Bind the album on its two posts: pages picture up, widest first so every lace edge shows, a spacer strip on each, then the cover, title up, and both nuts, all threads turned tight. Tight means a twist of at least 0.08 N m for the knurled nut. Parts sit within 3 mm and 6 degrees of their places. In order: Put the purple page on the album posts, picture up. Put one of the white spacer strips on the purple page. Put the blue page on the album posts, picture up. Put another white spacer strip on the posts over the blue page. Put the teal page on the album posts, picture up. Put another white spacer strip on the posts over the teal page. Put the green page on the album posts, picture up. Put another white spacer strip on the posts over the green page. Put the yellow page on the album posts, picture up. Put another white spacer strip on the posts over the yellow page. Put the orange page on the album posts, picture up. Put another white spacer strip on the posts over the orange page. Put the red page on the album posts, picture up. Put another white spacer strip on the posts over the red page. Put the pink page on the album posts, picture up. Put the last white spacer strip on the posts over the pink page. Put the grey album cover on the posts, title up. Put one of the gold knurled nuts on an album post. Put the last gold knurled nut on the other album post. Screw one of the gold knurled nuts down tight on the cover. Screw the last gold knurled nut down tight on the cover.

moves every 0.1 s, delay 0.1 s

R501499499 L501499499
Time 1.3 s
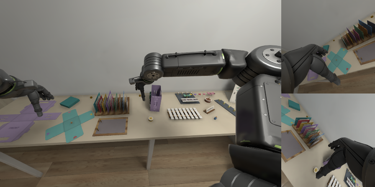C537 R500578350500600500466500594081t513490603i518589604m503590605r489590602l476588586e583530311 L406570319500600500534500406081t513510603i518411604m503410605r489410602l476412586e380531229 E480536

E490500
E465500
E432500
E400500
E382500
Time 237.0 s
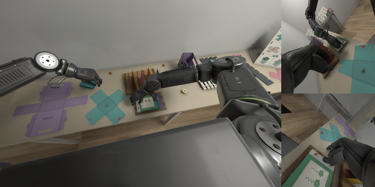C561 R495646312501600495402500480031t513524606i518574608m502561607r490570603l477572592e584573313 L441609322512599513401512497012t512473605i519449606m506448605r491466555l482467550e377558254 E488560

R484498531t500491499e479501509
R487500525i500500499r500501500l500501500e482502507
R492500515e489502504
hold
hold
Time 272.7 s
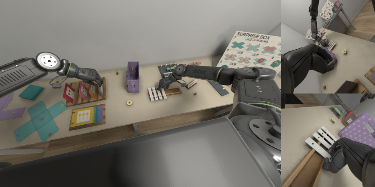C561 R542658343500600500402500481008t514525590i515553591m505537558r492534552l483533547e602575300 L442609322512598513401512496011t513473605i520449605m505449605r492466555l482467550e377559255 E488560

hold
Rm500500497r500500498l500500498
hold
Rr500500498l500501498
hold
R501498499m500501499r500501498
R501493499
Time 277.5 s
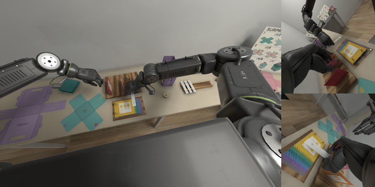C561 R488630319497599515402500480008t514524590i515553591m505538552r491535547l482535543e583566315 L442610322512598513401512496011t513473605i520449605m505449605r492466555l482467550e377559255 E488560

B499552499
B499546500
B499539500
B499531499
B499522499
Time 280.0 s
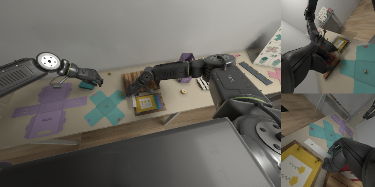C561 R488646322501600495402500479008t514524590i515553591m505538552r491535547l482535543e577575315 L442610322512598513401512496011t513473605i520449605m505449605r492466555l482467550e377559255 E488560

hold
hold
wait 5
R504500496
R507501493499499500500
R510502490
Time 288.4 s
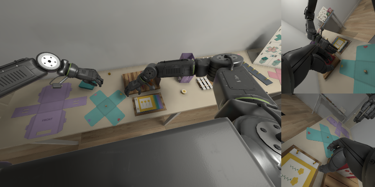C561 R490637323495599490401493485059t513506604i517576606m504578605r490578602l476579590e583573314 L442610322512598513401512496011t513473605i520449605m505449605r492466555l482467550e377559255 E488560

R526464503483513514500t500514500i500489500m500488500r500489500l500486501 L537504517498498500500
R527465503482512513500t500512500i500489500m500488500r500488500l500489500 L549505524498497499500
R529466504481512512500t500505500i500487500m500488500r500488500l500490500 L557505528498496499500
R530467504480511511500t500502500i500494500m500495500r500489500l500496500 L561505530498495499500e537501551
R532469504479511510500t500502500i500494500m500495500r500494500l500495500 L563505530498495499500e541499550
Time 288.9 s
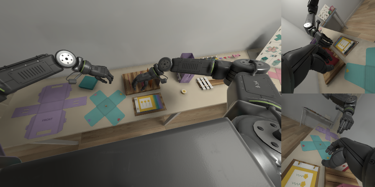C561 R499623324474592470404474507023t513523604i517559606m504560605r490561602l477561592e597572305 L457612329512599511401513493011t513473605i520449605m505449605r492466555l482467550e384560267 E488560

R533472503478511509500t500502499i500498499m500500499r500497500 L564504531498495499500
R534474503477511507500t500507498i500495498m500498499 L564505531498496499500
R534477503477511505500t500499500i500499500m499500500 L564506531498496499500
R535479503477511504500t500503499i500497499m500498500 L564508531498495499500e558507538
R535481503477510503500t501507498i500495499m500497500 L563509531498495499500e561506534
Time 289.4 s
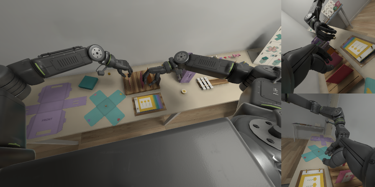C561 R512610325457575450410469531014t513527603i517552604m503556605r490555602l477556592e607570295 L482614342512599507402513487011t513473605i520449605m505449605r492466555l482467550e402561287 E488560

R534482503477510501500t500499501i500501501m500499501 L563511531498495499500
R534484503477510500500t500499500i500501500m500501500 L561514530498495499500
R533483503477511499500t499494502i500504501m500500501 L557516528498496499500
R532484502477511499500m500499500 L550518524499496499500
R529484501479510498500 L534520516
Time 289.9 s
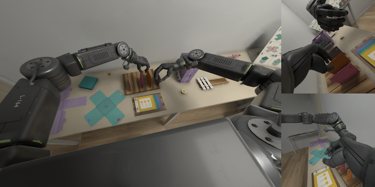C561 R526603326447556436417481553013t513527604i517552605m503555605r490555602l477556592e614567287 L507619355513599503403513480011t513473605i520449605m505449605r492466555l482467550e428565298 E488560

R526485501481510498500 L518521507
R520488500485508498500 L505516501
R514490500488506498500
R508494499493503499500
hold
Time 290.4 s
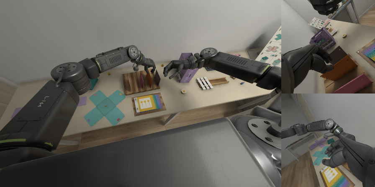C561 R536597327439540431425498566016t513525605i517553605m503554605r490555602l477556592e618563281 L516626359513599503404514477011t513473605i520449605m505449605r492466555l482467550e440571299 E488560

hold
hold
hold
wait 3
R498499499
hold
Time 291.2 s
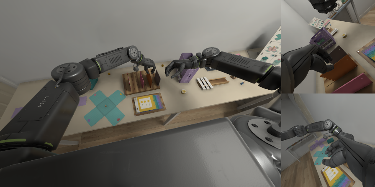C561 R537596327439538431425501567016t513525605i517553605m503554605r490555602l477556592e618563280 L516627360513599504404514477011t513473605i520449605m505449605r492466555l482467550e440571299 E488560

hold
hold
hold
L498506498
L497512498499499500500
L498516498
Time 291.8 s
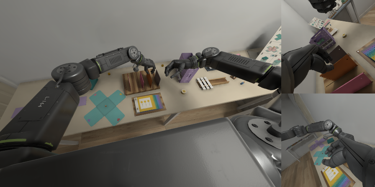C561 R537596327439538431425501567016t513525605i517553605m503554605r490555602l477556592e618563280 L516628359513599504404514477011t513473605i520449605m505449605r492466555l482467550e440571299 E488560

L498515498
L499511498
hold
hold
hold
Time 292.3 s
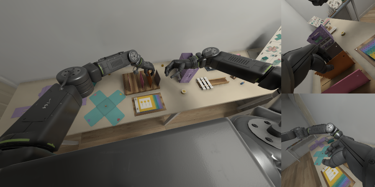C561 R537596327439538431425501567016t513525605i517553605m503554605r490555602l477556592e618563280 L516633359513599503404513476011t513473605i520449605m505449605r492466555l482467550e442575299 E488560

hold
Lt500494500i500505500m500505500
hold
Li500505500m500505500
Lt500494500i500506500m500505500
Lm500505500
Lt500496498i499502499m500502499
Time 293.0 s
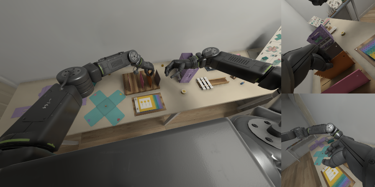C561 R537596327439538431425501567016t513525605i517553605m503554605r490555602l477556592e618563280 L516633359513599503404513476000t513467605i520454606m505454605r492466555l482467550e442575299 E488560

Lt501490495i498504497m500503497r500500498l500500498
Lt502484493i498506497m500505496
Lt502485494i498506497r500500497l501500498
Lt502487495i498507497m499506497l501500498
Lr500500498
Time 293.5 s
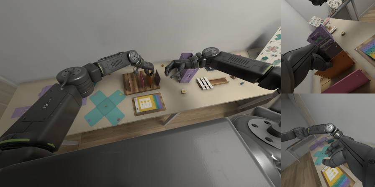C561 R537596327439538431425501567016t513525605i517553605m503554605r490555602l477556592e618563280 L516633359513599503404513476000t513464604i520455605m506455605r492466553l482467548e442575298 E488560

Lr500500498l500500498
L499498499
L499492499r500500498l500500498
L499485499
L499476498r500500498l500499498
L499468498
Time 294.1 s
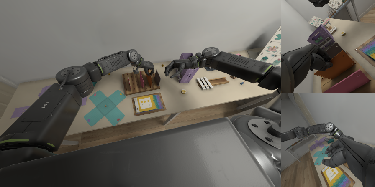C561 R537596327439538431425501567016t513525605i517553605m503554605r490555602l477556592e618563280 L516631359513599503404513476000t513465604i519455605m505455605r492466550l482467545e441574299 E488560

L499457498
L499446499t501487495r499499499l500499499
L500437498
L499434495501501499500e490464503
Re499497503 L497444479503506498500
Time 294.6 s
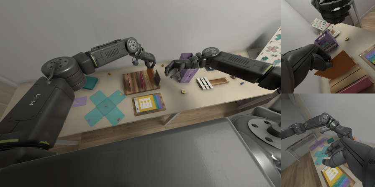C561 R537596327439538431425501567016t513525605i517553605m503554605r490555602l477556592e618563280 L516613359513599503404513476000t512465604i519455605m505455605r492466548l482466543e437564300 E488560

L495458461506513497500r500499499
L493474444508518496500
L492485434509521496500
L492494430510522495500e458506485
R498500497 L492501429510522495500e461508484
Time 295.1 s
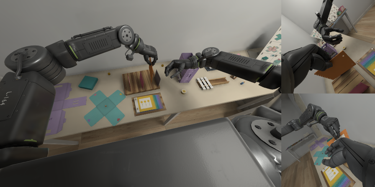C561 R537596327439538431425501567016t513525605i517553605m503554605r490555602l477556592e618562281 L514596345518598509402518494000t512465604i519455605m505455605r491465547l482465543e424556298 E488560

R495504493 L492506429510522495500e466512484
R490508487 L492509429510522495500e470515484
R483512479 L491511429510523495500e473515484
R478514473 L491511430510523495500
R475514471 L492511434509521496500
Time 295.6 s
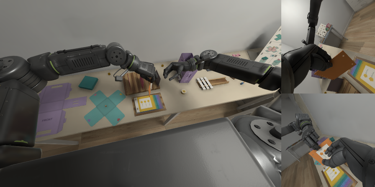C561 R534598324439538431425501567016t513525605i517553605m503554605r490555602l477556592e619562280 L512598317528594517406523527000t512465604i519455605m505455605r491465547l482465543e409560291 E488560

R476513472 L493509440508519496500
R480511477 L495506451506516497500
R485508482 L496504463504512497500
R490505488 L498502477
L498501489501504499500
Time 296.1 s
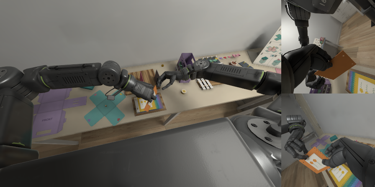C561 R525604314439538431425501567016t513525605i517553605m503554605r490555602l477556592e619564280 L510601295538591520418523552000t512465604i519455605m505455605r491465547l482465543e403564287 E488560

R498500497
L499500498
hold
hold
hold
R497503495499502500500
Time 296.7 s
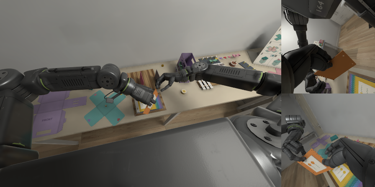C561 R524604313439538431425501567016t513525605i517553605m503554605r490555602l477556592e619564279 L509602292539590519420523555000t512465604i519455605m505455605r491465547l482465543e402565286 E488560

R495507491497503500500
R492509487
R490508486
R489506487
R489505488
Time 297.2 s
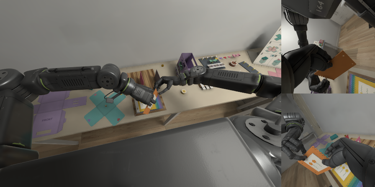C561 R522607309437536431427502569016t513525605i517553605m503554605r490555602l477556592e619564279 L509602292539590519420523555000t512465604i519455605m505455605r491465547l482465543e402565286 E488560

R492503492
hold
hold
hold
Rt500506500i501497500m500497500l500501500
Rt502513496i501493498m500494497
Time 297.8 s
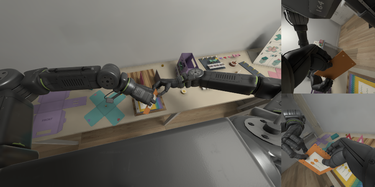C561 R520608307437536431427502568016t513525605i517553605m503554605r490555602l477556592e619565279 L509602292539590519420523555000t512465604i519455605m505455605r491465547l482465543e402565286 E488560

Rt502514496m500494497 Lt501488495i499506498m500507497r500499499l500499500
Rt502514495i500494498m500494497
Rt502510497i499494498m501494497
Rt501510496m501494497
Rt501512495i499494497
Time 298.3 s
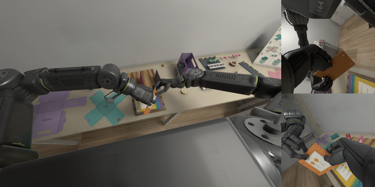C561 R520608307437536431427502568000t514537602i518547604m504547603r490555602l476557592e619565279 L509602292539590519420523555000t512465604i520455605m505456605r492464547l482465543e402565286 E488560

Rt501513493
Rt501514493
hold
Rt500513493
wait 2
Lt501493498i499503499m500503499
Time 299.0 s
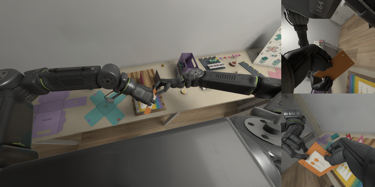C561 R520608307437536431427502568000t514538601i518548603m504548603r490555602l476557592e619565279 L509602292539590519420523555000t512465604i520455605m505456605r492464547l482465543e402565286 E488560

L499498499t500499500i500501500m500501500
Lt500501500i500499500m500499500
L499496498t500501500i500498500m500498500
L495489496t500502500i500497500m500497500e495491498
L489479494500499500500t500502500i500497500m500497500
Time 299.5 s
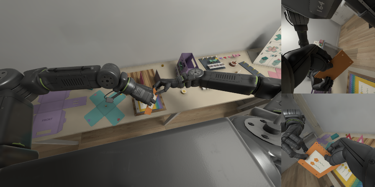C561 R520608307437536431427502568000t514539601i518548604m504547603r490555602l476557592e619565279 L509601292539590519420523555001t512467605i520453606m505454605r492464547l482465543e402565286 E488560

L478471496499497501500t500505500i500495500m500495500r500501503l500502502
R499500498500500499500 L468468499498495502500l500501502
R499501499498502497500 L455475508497492503500i500498500m500497500r500502506l501502505
R500503500495504495500 L445485516496488504500l500501502
R501506501492506491500 L440497523495486504500r500500503l500500501e465496459
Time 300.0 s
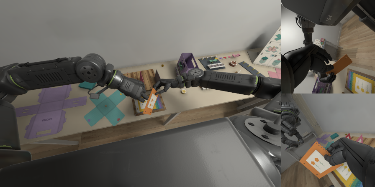C561 R520609307437536432428504569000t514539601i518548604m504547602r490555602l476557592e619565279 L498590293536591519416522549011t512472605i520448606m505449605r492466551l482467546e394559280 E488560

R502508502489508488500 L438506526494485505500r500500502l500500501e467499458
R503510503487510486500 L439514528494485505500r500500502e474502462
R504510503486511485500 L440520528494484505500e479504465
R504511503486512485500 L442524529494484505500l500500501e483506469
R504511503486512485500 L443527529494484505500r500500501l500500501e487506474
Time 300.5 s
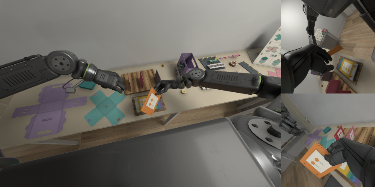C561 R521612308435536434440528575000t514539601i518548604m504547602r490555602l476557592e620564279 L473594304526595519406520528011t512472605i520449606m505449605r492466555l482467548e381559264 E488560

R504511504486513485500 L444528529494484506500l500500501e491503481
R504511504486514485500 L444528529494485506500l500500501
R505511504487514485500 L447525528495486505500
R505512504487515485500 L452522525495487505500l501500501
R505513503487515486500 L461517520496489504500
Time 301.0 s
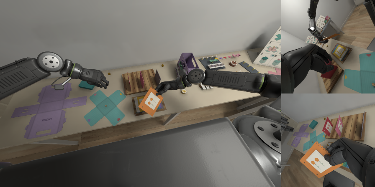C561 R523617310430538439463554576000t514539601i518548604m504547602r490555602l476557592e620561279 L450605316516598515401516506011t512472605i520449606m505449605r492466555l482467549e377560255 E488560

R504513504487516486500 L470512514498492503500
R505513504487517487500 L482506508499495502500
R505513504487517488500
R506514504487518489500
R506515504487519490500
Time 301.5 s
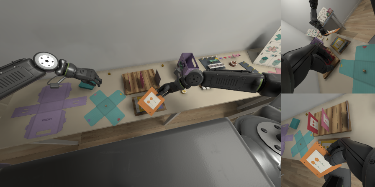C561 R525623313425541448491572569000t514539601i518548604m504547602r490555602l476557592e619561280 L441609321512598513401512496011t512472605i520449606m505449605r492466555l482467550e376561253 E488560

R506516504487519492500
R506517504487520494500
R507517504487520496500
R507518505486520497500
R507518505486520499500
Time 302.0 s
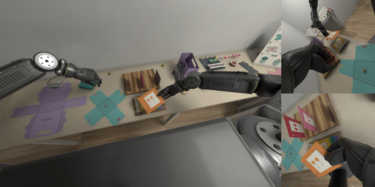C561 R527630315416540463516583553000t514539601i518548604m504547602r490555602l476557592e619562282 L441609321512598513401512496011t512472605i520449606m505449605r492466555l482467550e376561253 E488560

R506518505486520500500
R507519504486519502500
R506519504486518503500e497502505
R506519504487516504500e496505505 L500500499
R505520503489514503500e496506505
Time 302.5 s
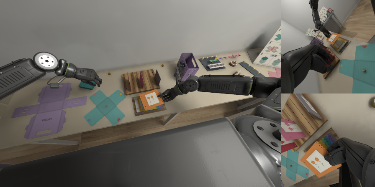C561 R529638318408532479526592529000t514539601i518548604m504547602r490555602l476557592e618564282 L441609321512598513401512496011t512472605i520449606m505449605r492466555l482467550e376561253 E488560

R504522502492509502500e495509506
R502521500e494508508
R500516500
R500508499
L500499499
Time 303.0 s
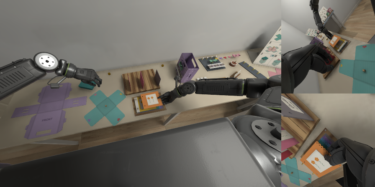C561 R530645319405528486525595518000t514539601i518548604m504547602r490555602l476557592e616567285 L441609321512598513401512496011t512472605i520449606m505449605r492466555l482467550e376561253 E488560

hold
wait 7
R501499500 L501500499
hold
hold
hold
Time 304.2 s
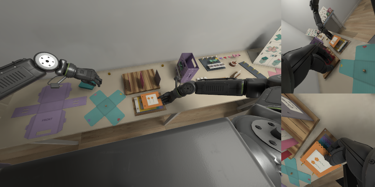C561 R530646319405528486526595518000t514539601i518548604m504547602r490555602l476557592e616567285 L441609322512598513401512496011t512472605i520449606m505449605r492466555l482467550e376561254 E488560

hold
R493498497501500498500
R487496495502500495500
R481494494502500493500
R480494495503501493500
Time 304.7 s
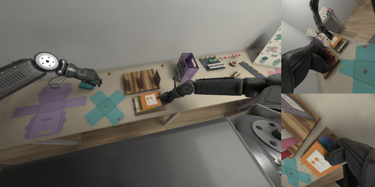C561 R528645319406531486529594519000t514539601i518548604m504547602r490555602l476557592e615567286 L441609322512598513401512496011t512472605i520449606m505449605r492466555l482467550e376561254 E488560

R481496495502501495500
R482498495
R484499496
R486500496500500499500
R490502497
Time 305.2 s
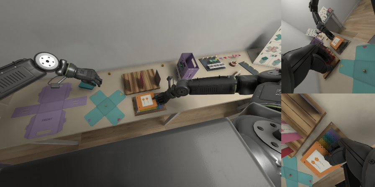C561 R521644317408537488534592520000t514539601i518548604m504547602r490555602l476557592e612568290 L441609322512598513401512496011t512472605i520449606m505449605r492466555l482467550e377561254 E488560

R494503498
R498504499
R500504499
hold
R501502499
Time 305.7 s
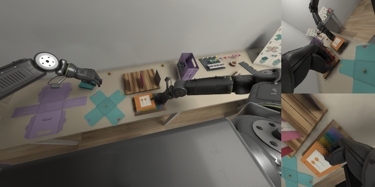C561 R519646317408537488535592520000t514539601i518548604m504547602r490555602l476557592e610569292 L441609321512598513401512496011t512472605i520449606m505449605r492466555l482467550e377561254 E488560

R500501498
R500501497
R499501498
R498501499
R499501501
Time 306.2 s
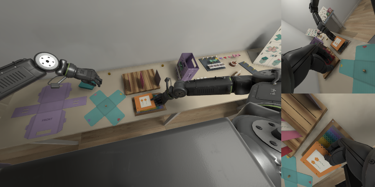C561 R519647316408537488534592520000t514539601i518548604m504547602r490555602l476557592e610570292 L441609321512598513401512496011t512472605i520449606m505449605r492466555l482467550e376561254 E488560

R500501501
R501501500
R502501499
hold
R501501498
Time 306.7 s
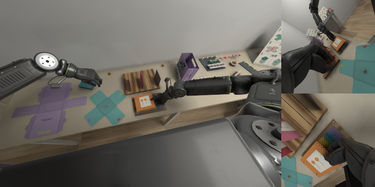C561 R519647317408537488534592520000t514539601i518548604m504547602r490555602l476557592e610570293 L441609321512598513401512496011t512472605i520449606m505449605r492466555l482467550e377561254 E488560

hold
R500500499
hold
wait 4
R499498499501500495500t500506497i500496499m500497499
R499495499502500489500t500499500i500499500m500499500
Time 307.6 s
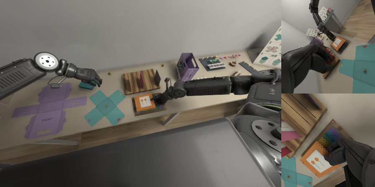C561 R519647317408538488535592520000t514539601i518548604m504547602r490555602l476557592e610570293 L441609321512598513401512496011t512472605i520449606m505449605r492466555l482467550e377561254 E488560

R499494499502500485500i500501500m500501500r500501500l500501500
R501494499503500483500t500499500i500502500m500502500r500502500l500502500
R504495500503500483500t500499500i500503500m500503500r500503500l500503500
R507494501503500483500t500498500i500503500m500503500r500504500l500504500e491494512
R511492501502500484500t499487502i500510501m500510501r500508500l500508500e493491510
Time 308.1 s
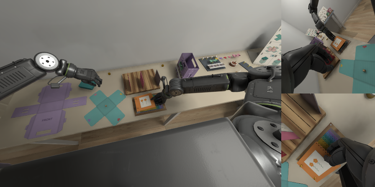C561 R520646317418556489553581523001t514536601i518551604m504550603r490557602l476559592e608570296 L441609321512598513401512496011t512472605i520449606m505449605r492466555l482467550e377561254 E488560

R513489501502500485500t499479503i500516501m500514502r500510500l501509500
R513482500501500489500t499474503i500520501m500519502r500512500l500514499
R511475500501499494500t499477502i500517501m499517502r500514500l500513498
R508474502502494498500i500509500m499512501r500509500l500508499
R507479504504488500500
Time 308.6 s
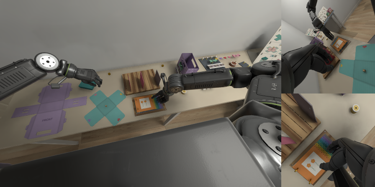C561 R525640317429569490565571525052t513508605i518574606m504571605r490573603l476576591e607566297 L441610321512598513401512496011t512472605i520449606m505449605r492466555l482467550e377562254 E488560

R506485506505482501500m500503500
R506489508507478502500
R505491508507477502500
R505492508508476503500t500499500
R505492508508476503500
